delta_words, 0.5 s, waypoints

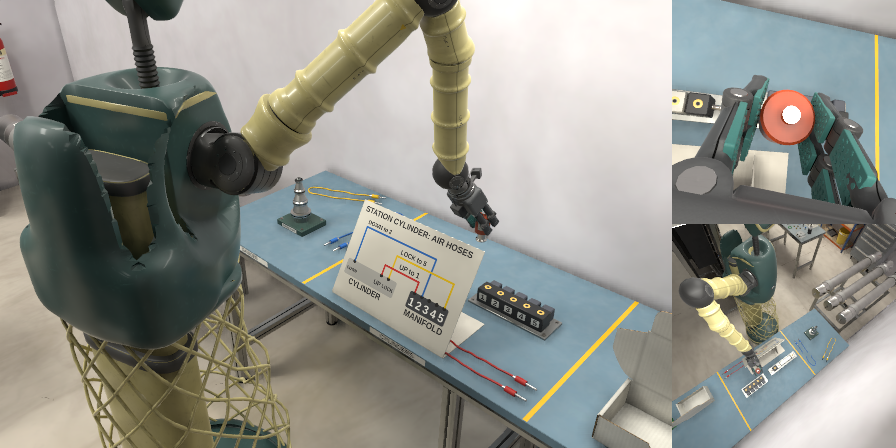R 369 809 1382, 49 81 33, 58 -1 -81, 39. Base. Camera 1099, -2 50 86, 100 3 0

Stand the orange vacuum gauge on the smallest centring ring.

R left 128 up 1 away 156 ccw 13 close 11 B500500500
